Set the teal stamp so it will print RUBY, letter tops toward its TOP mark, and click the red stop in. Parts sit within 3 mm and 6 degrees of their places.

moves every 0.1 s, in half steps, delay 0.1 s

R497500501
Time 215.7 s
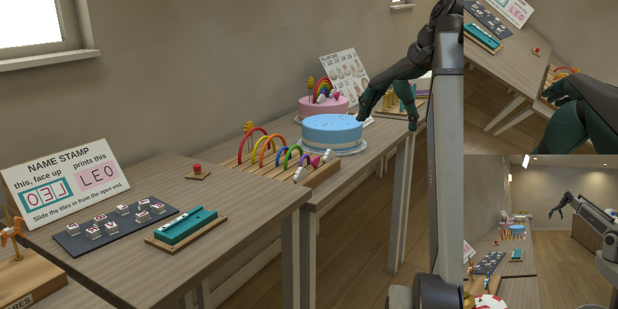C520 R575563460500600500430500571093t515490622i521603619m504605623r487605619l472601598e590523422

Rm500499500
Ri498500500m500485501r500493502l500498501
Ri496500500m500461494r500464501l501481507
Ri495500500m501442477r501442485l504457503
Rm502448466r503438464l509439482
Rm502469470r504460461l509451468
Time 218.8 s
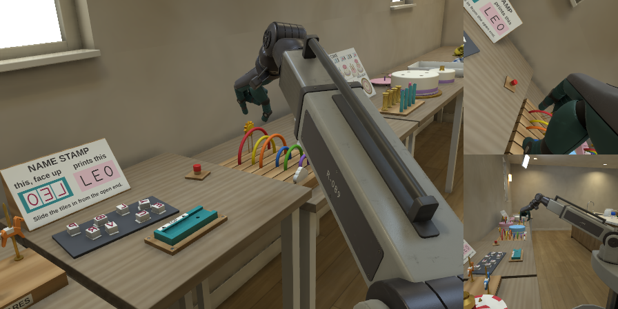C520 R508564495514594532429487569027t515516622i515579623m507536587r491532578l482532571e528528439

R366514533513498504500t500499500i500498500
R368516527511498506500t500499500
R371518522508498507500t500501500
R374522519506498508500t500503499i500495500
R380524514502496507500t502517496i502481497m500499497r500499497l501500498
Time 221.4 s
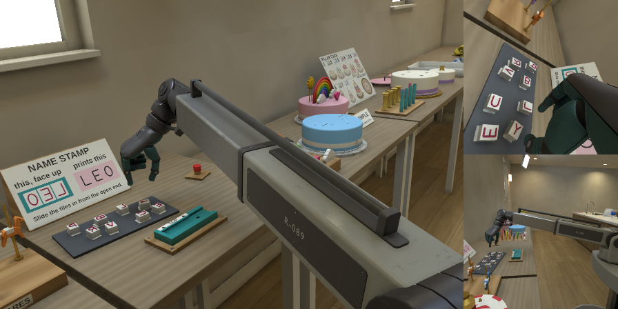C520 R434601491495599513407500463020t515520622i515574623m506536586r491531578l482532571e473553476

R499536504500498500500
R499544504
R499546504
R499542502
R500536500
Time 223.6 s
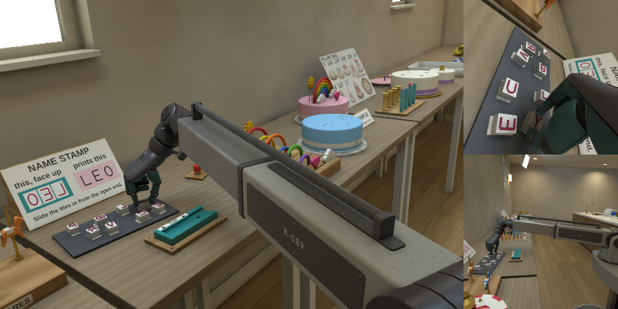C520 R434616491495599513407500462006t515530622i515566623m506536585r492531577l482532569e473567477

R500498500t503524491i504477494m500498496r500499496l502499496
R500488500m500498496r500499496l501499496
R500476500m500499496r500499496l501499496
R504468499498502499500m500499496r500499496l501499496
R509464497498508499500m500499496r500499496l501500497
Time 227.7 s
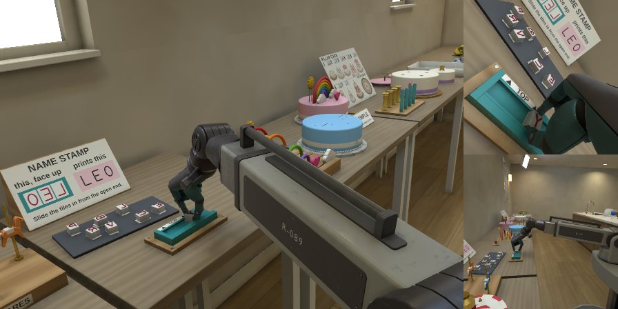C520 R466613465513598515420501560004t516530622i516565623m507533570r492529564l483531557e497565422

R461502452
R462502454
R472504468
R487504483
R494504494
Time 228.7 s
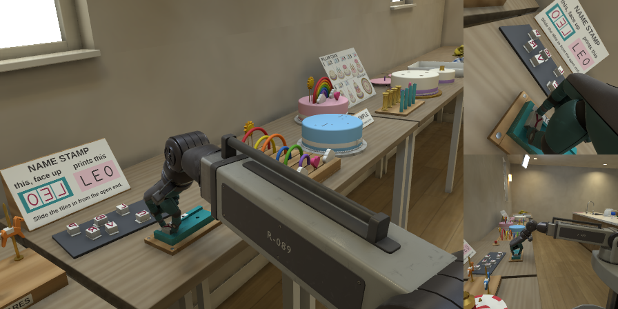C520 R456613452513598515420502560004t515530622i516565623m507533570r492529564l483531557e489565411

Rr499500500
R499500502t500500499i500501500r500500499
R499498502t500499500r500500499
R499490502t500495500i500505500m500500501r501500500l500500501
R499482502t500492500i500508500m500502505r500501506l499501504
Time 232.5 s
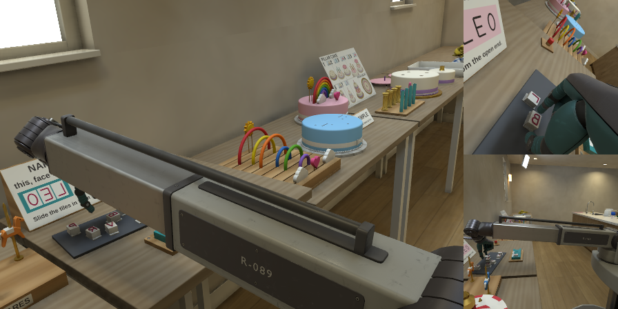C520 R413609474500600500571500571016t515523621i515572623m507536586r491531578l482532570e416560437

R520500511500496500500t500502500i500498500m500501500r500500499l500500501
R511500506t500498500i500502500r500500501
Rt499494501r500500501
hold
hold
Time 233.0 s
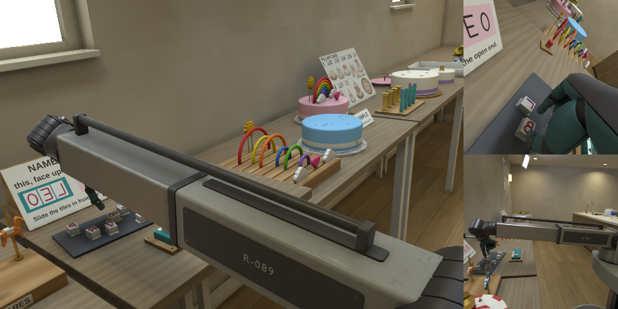C520 R417609477500600500569500572015t515524621i515571623m507537586r491531578l481532570e420560438

R502512501l501500500
R504524499
R503528499
R503524499500498500500
R500520500
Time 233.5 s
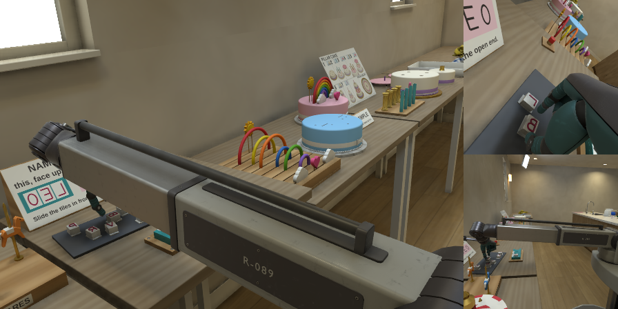C520 R417613476501600500569500572017t515523622i515572623m507537586r492531578l482532570e420564438

R500514500
R502508501
R501502503
hold
hold
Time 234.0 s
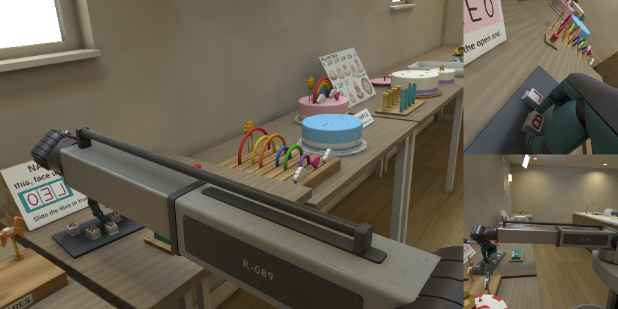C520 R418616476501600500568499573017t515523622i515572623m507537586r492531578l482532570e421567438

hold
Rt500502500i499501500
Rt500504500i499498500
Rt500504500i500498500
Rt500504500i500497500
Rt500503500i500497500
Rt500503500i500497500
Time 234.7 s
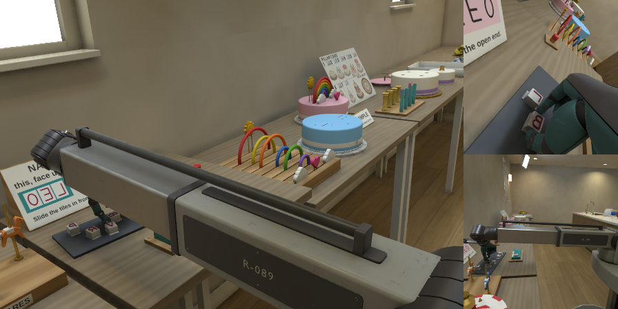C520 R417616476501600500568500573012t515527622i515570623m507537586r492531578l482532570e421567438

Rt500503500i500496500
Rt500503500i501496499
Rt500504499i501495499m500499500
Rt501512496i502487498m500498497r500499496l501499497
Rt502520492i503479495m500498496l501499496
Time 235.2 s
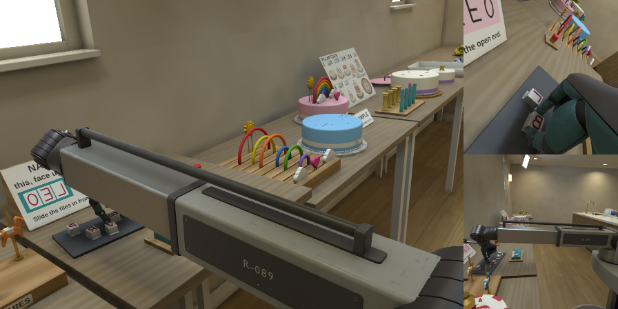C520 R418616476501600500568500573008t515529622i515567623m507537586r492531578l482532570e421566438

Rt502521492i503478494m500498496r500499496l502499496
R502498501t502522492i503477494m500498496r500499496l502500496
R502486501m500498496r500499496l502500496
R501474503m500499496r500499496l501499496
R504466501500496500500m500499496r500499496l501499496
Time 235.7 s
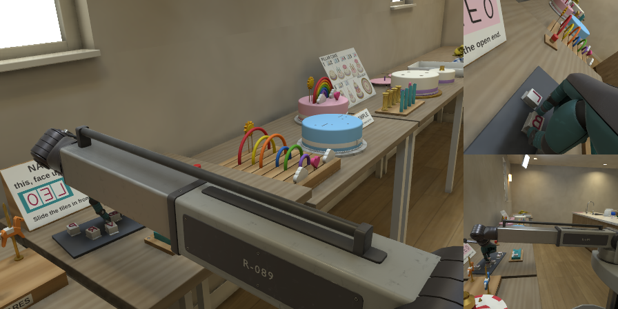C520 R418615476501600500568500573004t515530622i515565623m507533580r492530573l484531564e421565437

R510464501498490499500m500499496r500499496l500499496
R525468502496478499500t503522491m500499496r500499496
R541476503496466501500m500499496r500499496l500500498
R558482502494452500500m500499496r500500496l500501499
R569490501492440499500
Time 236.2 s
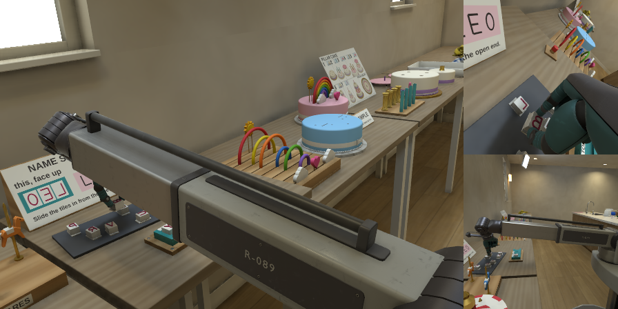C520 R423607476501600498556501583004t515530622i515565623m507532575r492528568l483530558e429558436

R573498500492436499500m500500497r500500497l500501499
R573500500492436499500
R573500500490436499500
R571500502490436499500
R573500502492436499500m500501499r500501498
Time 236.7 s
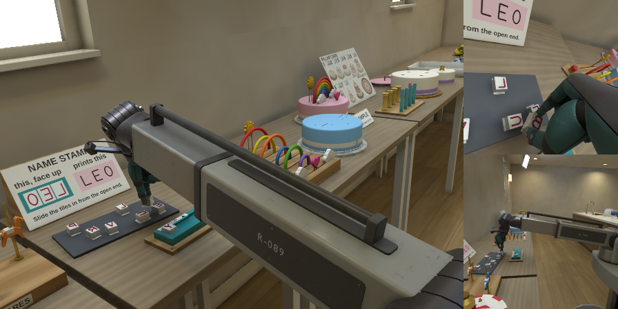C520 R442605475505599491500509600004t515530622i515565623m507532571r492528565l483531557e460556434

R573500500492436499500
R571500500490436499500
R569502501490438499500
R563506501492442499500
R554510501494452498500
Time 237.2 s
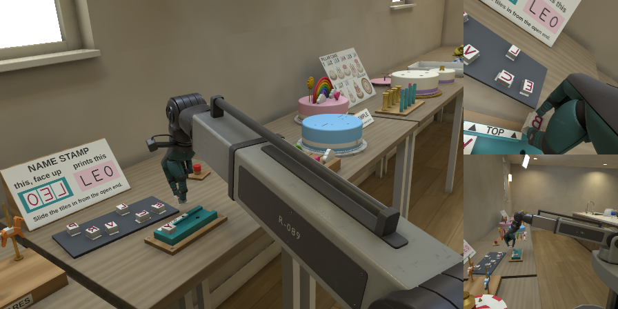C520 R460605475512598487449517584004t515530622i515565623m507533570r492529564l483531556e487555440

R537516501494466498500
R525516502496478499500
R512510502498490499500
hold
hold
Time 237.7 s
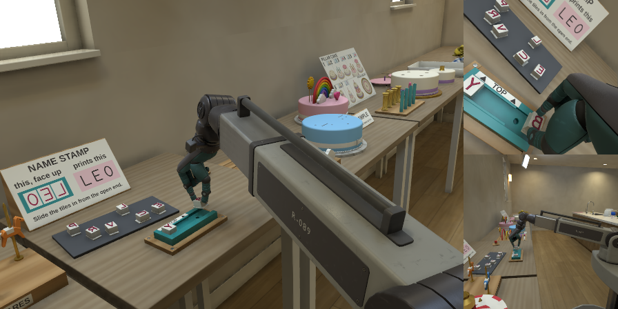C520 R472609475516598488423521561004t515530622i515565623m507533570r492529564l483531556e498557445

hold
hold
hold
R498502499
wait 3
R503506499
R506512496
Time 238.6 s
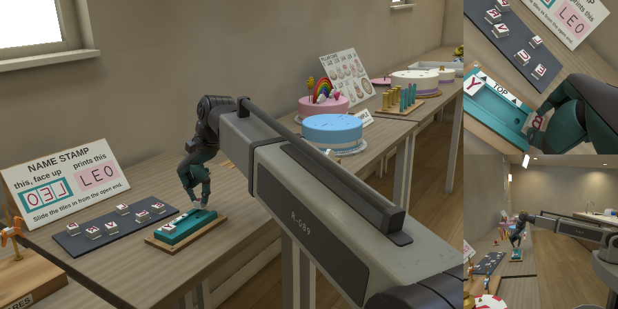C520 R472609475517598487423521561004t515530622i515565623m507533570r492529564l483531556e498557445

R504514495
R500512500
R497506503
R494502504502500501500
R497504501508500509500
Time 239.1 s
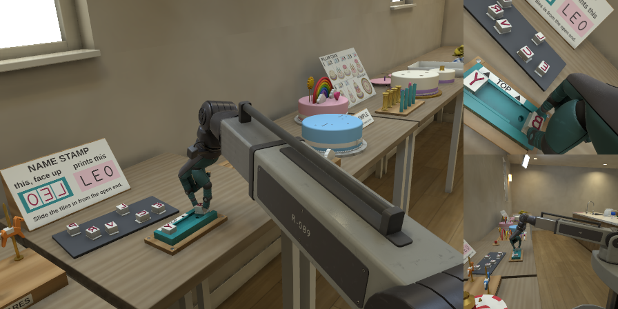C520 R472612474517598487423521561004t515530622i515565623m507533570r492529564l483531556e498559444

R501506496513500517500
R504506495515500519500
R504506495513500517500
R499506491508500513500
R494504487504500508500
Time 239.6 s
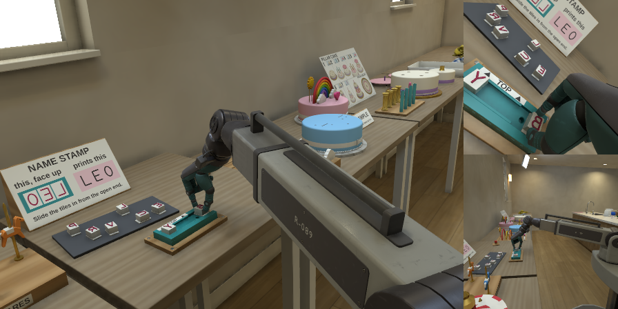C520 R472613473504600498422504562005t516529622i515564622m507533570r492529564l483531556e504564437

R488502484
R482502477
R472502464
R463502452
R458502449
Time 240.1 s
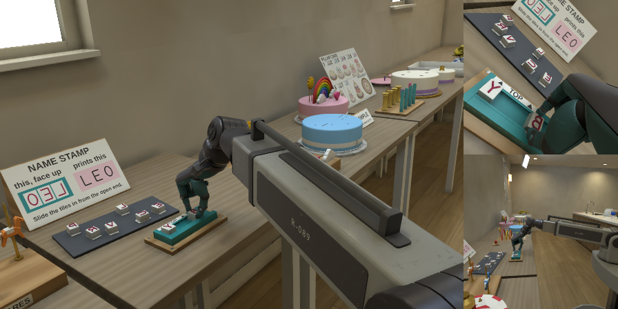C520 R468613467501600500422501562004t515529622i515564623m507533570r492529564l483531556e502565430

R461502452
R473502466
R485502482
R494502494
hold
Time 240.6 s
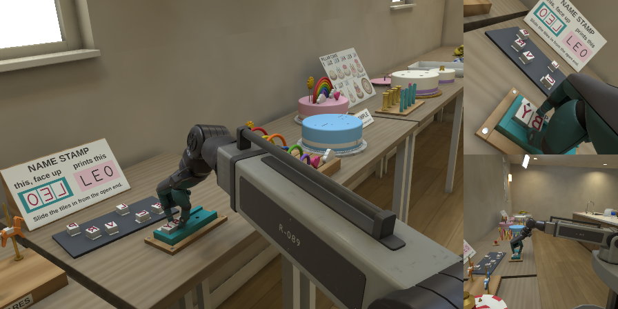C520 R460613457501600500422501562004t515529622i515564623m507533570r492529564l483531556e496565421

hold
Rt502512497i502490498
Rt500501500i500501500r500500499
R499500502t500499500r500500499
Rr499500500
R499500502t500499500i500499500r499500500
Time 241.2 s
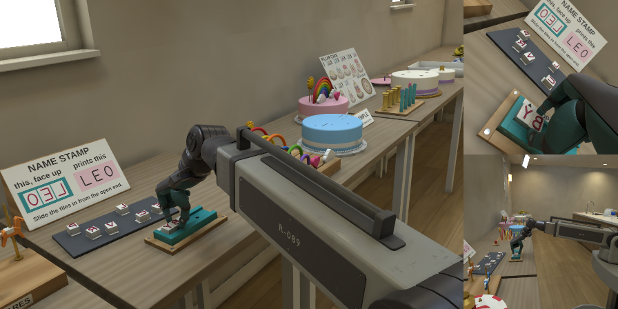C520 R459613456501600500422501562007t515528622i515567623m507533570r492529564l483531556e496565421

R499498502i500501500r500500499
R499490502t501495499i500505500m500500501r500500501l500500501
R499482502t501491500i500509500m500502505r500501505l500500502
R497474501502496501500t500494500i500507500m500501510r500501506l500500507
R494472504502492501500i500503500m500500510l500500510
R488482511503480499500m499502509r499502508l499501507
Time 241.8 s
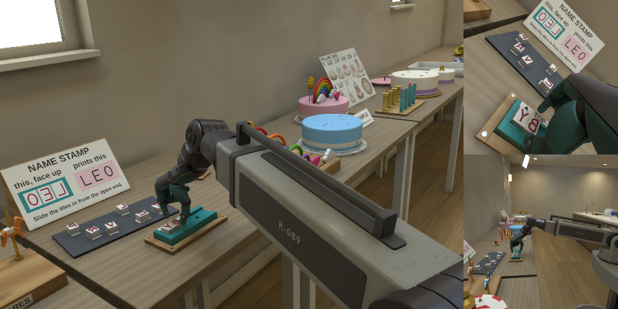C520 R459609456501600501421500561019t515521622i515574623m507534575r492529568l483531559e496562421

R479494519504466499500t500501500m499502507l500500505
R471498524508450501500r499501506l500500504
R466500529510440501500m500501503l500501505
R463500530510438501500m500501502l500501502
R463500530508438501500l500501502
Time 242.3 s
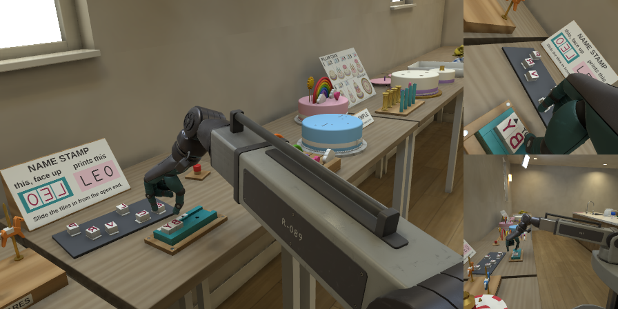C520 R453607462500600507404498528019t515521622i515575623m506536586r491531578l482531569e493560432

R463500530508436501500
R463500530510436503500
R464500528510436503500
R466502529508438501500
R468504528508444501500
